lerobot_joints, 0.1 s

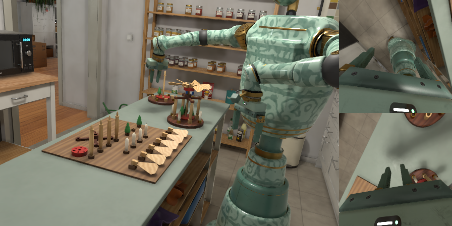R joints 51 82 -57 98 103 -101 134, 389 -543 192, 1 -21 -98, -100 -7 0, 27. L joints 86 45 -107 134 99 -94 120, 298 163 160, -1 0 -100, 0 -100 0, 110. Torso joints 416. Base. Camera 941 908 504, -40 -87 -30, -92 39 10
{"right_j1.pos": 50.9, "right_j2.pos": 82.0, "right_j3.pos": -56.9, "right_j4.pos": 98.5, "right_j5.pos": 102.7, "right_j6.pos": -101.2, "right_j7.pos": 134.3, "right_grip.pos": 24, "left_j1.pos": 86.2, "left_j2.pos": 45.2, "left_j3.pos": -106.7, "left_j4.pos": 134.1, "left_j5.pos": 99.0, "left_j6.pos": -93.7, "left_j7.pos": 119.7, "left_grip.pos": 100, "t1.pos": 416.0, "forward.pos": 0.0, "left.pos": 0.0, "turn_left.pos": 0.0}

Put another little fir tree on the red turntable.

{"right_j1.pos": 56.0, "right_j2.pos": 74.2, "right_j3.pos": -61.1, "right_j4.pos": 99.6, "right_j5.pos": 98.9, "right_j6.pos": -105.7, "right_j7.pos": 137.5, "right_grip.pos": 24, "left_j1.pos": 86.3, "left_j2.pos": 45.2, "left_j3.pos": -106.7, "left_j4.pos": 134.1, "left_j5.pos": 99.1, "left_j6.pos": -93.7, "left_j7.pos": 119.7, "left_grip.pos": 100, "t1.pos": 415.5, "forward.pos": 0.0, "left.pos": 0.1, "turn_left.pos": 0.0}
